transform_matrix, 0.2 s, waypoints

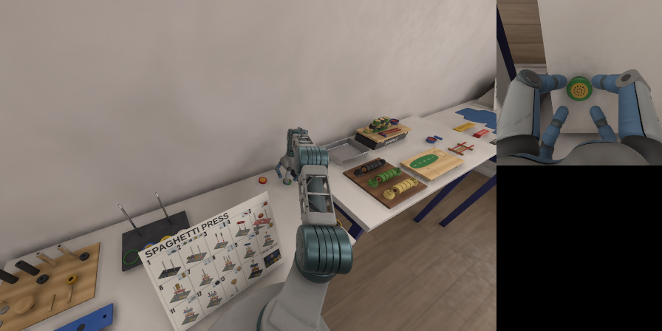R 618 -386 41, 0 0 -100, 68 74 0, 60, tips 0 -40 157, 40 0 157, 0 40 157, -40 0 157. Base. Camera 17 128 761, 70 -32 -64, -41 -91 0
matrix: -0.737 0.676 -0.001 0.618 0.676 0.737 0.000 -0.386 0.001 -0.001 -1.000 0.041; gripper: 0.060; thumb: 0.000 -0.040 0.157; index: 0.040 0.000 0.157; middle: 0.000 0.040 0.157; ring: -0.040 0.000 0.157
base: 0.000 0.000 0.000

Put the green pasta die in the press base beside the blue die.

matrix: -0.737 0.676 -0.001 0.617 0.676 0.737 -0.001 -0.386 0.000 -0.002 -1.000 0.032; gripper: 0.058; thumb: 0.000 -0.037 0.157; index: 0.037 0.000 0.157; middle: 0.000 0.037 0.157; ring: -0.038 0.000 0.157
